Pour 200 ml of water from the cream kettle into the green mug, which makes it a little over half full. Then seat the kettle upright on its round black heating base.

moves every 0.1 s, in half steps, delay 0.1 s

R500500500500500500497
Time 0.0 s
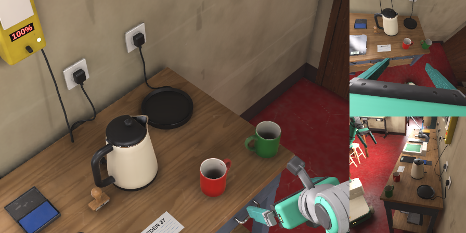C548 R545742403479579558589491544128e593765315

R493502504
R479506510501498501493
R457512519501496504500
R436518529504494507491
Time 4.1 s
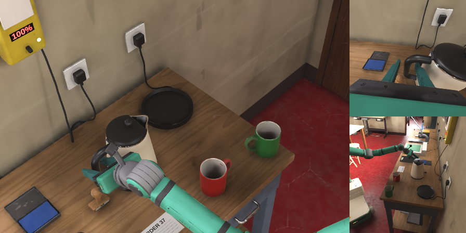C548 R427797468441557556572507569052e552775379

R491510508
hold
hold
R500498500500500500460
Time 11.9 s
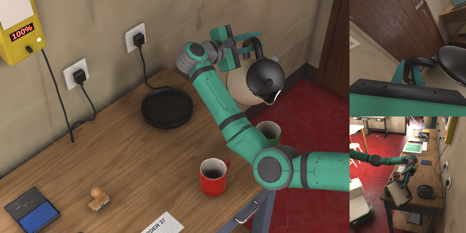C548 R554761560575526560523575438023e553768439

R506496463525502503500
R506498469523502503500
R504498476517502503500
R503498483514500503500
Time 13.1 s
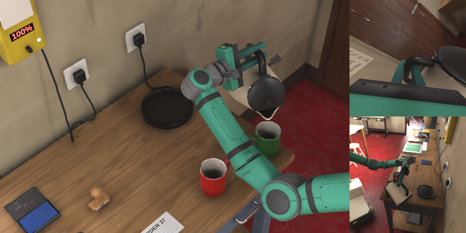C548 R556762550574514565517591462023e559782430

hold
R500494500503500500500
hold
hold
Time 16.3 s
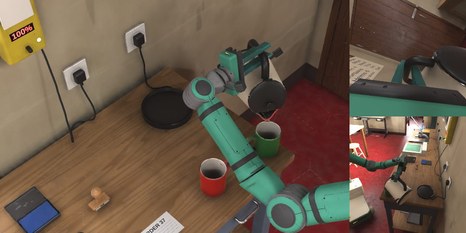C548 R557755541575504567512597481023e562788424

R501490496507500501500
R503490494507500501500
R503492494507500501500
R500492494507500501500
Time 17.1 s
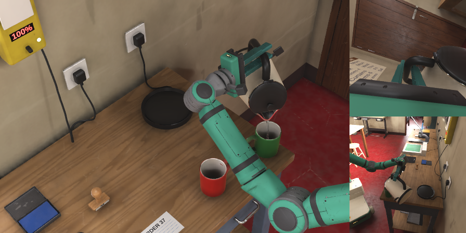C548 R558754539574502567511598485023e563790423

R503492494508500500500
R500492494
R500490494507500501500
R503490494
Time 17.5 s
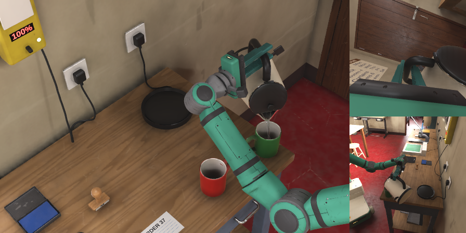C548 R558753538574500567511599488023e564791423

R503492494507500501500
R503492494508502500500
R501490496
R501490496507500501500
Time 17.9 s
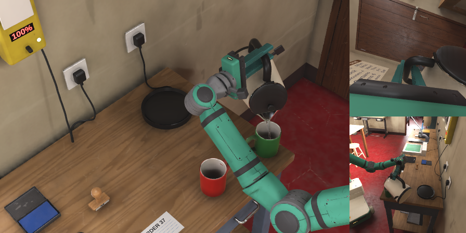C548 R558752536574498567511599490023e564792422

R503492494
R501494496507500501500
R501494499
hold
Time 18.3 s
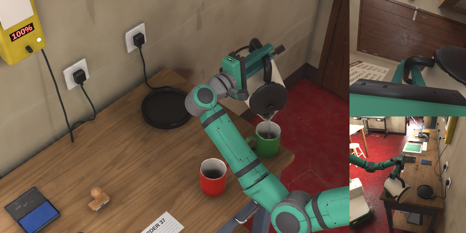C548 R559752536575498567510599492023e564792422

hold
hold
hold
R500492500
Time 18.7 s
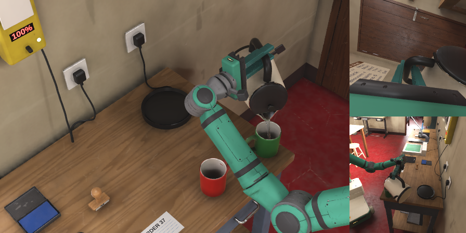C548 R558752536575498566510599492023e564792422

hold
R501494499
hold
hold
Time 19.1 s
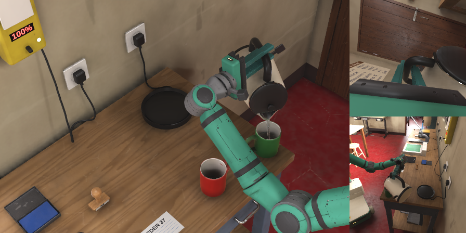C548 R558751536575498566510599492023e564792422

hold
hold
hold
hold
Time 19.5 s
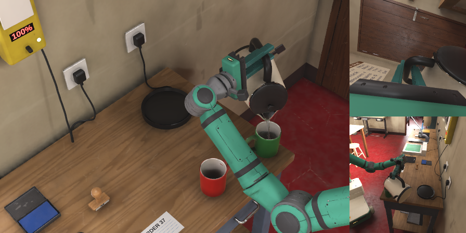C548 R559752535575498566510599492023e564792422

hold
hold
hold
hold
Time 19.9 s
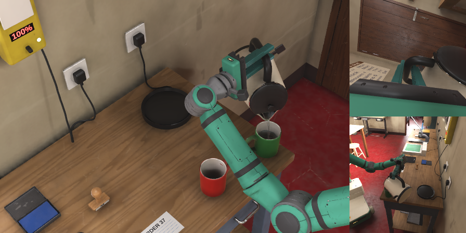C548 R559752535575498566510599492023e564792422

hold
hold
hold
hold
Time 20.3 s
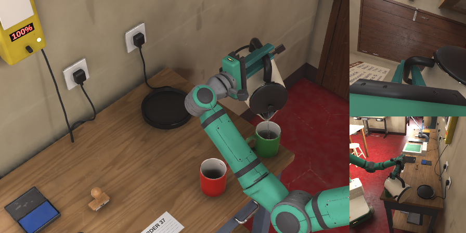C548 R559751535575498566510599492023e564792422

hold
hold
hold
hold
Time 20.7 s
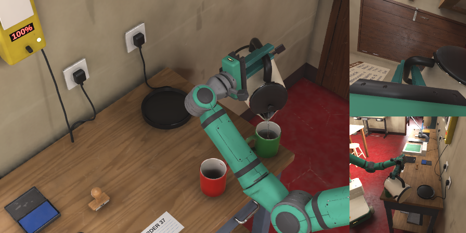C548 R559751535575498566510599492023e564792422

R499502510497500500500
R496510521490500499500
R494518531484500496500
R493524538480498497500
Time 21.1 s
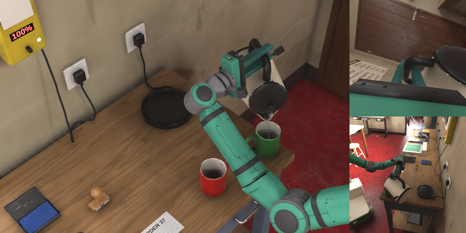C548 R558753538575500566511599487023e563791423

R491526545476498496500
R491526545473498496500
R491516542472500494500
R490504538472498494500
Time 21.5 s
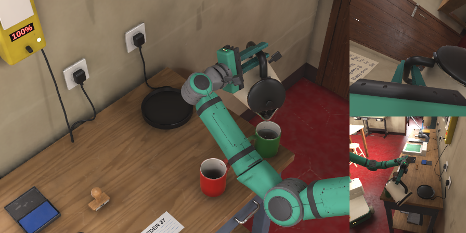C548 R556759547575510565515593468023e559784428

R493496538472498494500
R493496538472498494500
R491496540472500494500
R491496542470500496500
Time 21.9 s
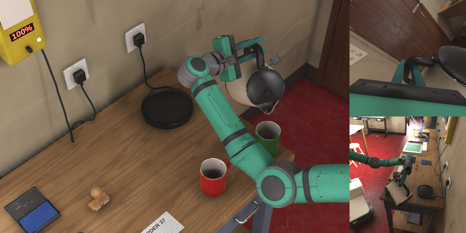C548 R555761555576521562520583447023e555773435

R490496547470500496500
R488496548469498494500
R483496545469494494500
R476494541470490493500
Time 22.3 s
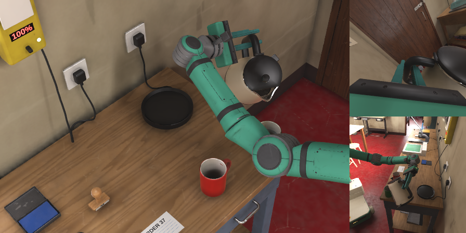C548 R552761564578531555523568430023e553758448

R466498528473484490500
R459500518477478489500
R450502507483474489500
R448502498487472487500
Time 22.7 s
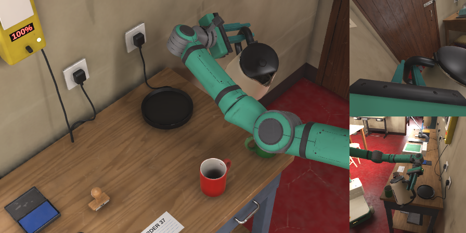C548 R546761571574535558535553423023e553749455

R445504490489470486500
R446504485490470487500
R448502484490470487500
R448502481492470486500
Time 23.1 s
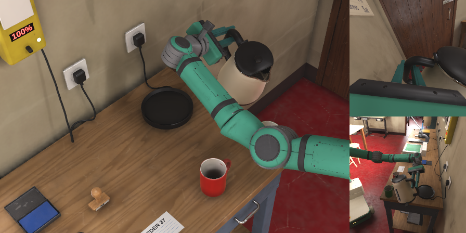C548 R534763570563533571555545430023e550755446

R446502480494470486500
R445504481494470486500
R446504480494470486500
R448504481494470486500
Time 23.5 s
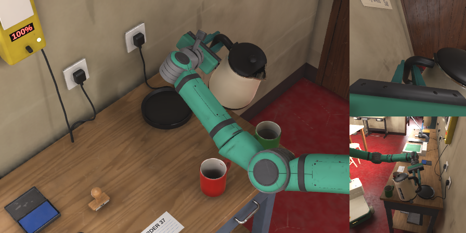C548 R523764567547531582573539443023e549763435

R446504480494470486500
R446504480493470484500
R445504478493470484500
R446504480493470484500
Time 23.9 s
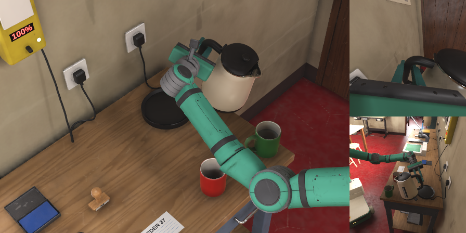C548 R511766563530530591586532461023e549769425

R445504478496470484500
R445504478496470484500
R445506478494470483500
R445504478494470483500
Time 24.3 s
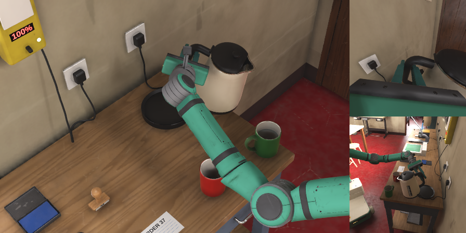C548 R499768558511530595595525481023e550773418

R446504477496470484500
R445506476496470484500
R446506477494470483500
R445506476496470482500
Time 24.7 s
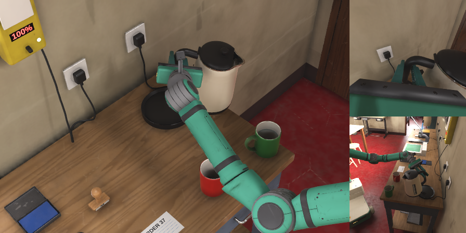C548 R487770554492532594598518502023e550775413

R446504477497470483500
R448504476497470483500
R446504474497468483500
R445504473499468482500
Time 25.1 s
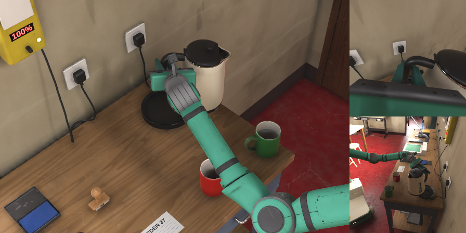C548 R474773548471536589596511527023e549775411

R446506474499470482500
R448506473500470483500
R448506473500468483500
R449506474500468483500e490480518
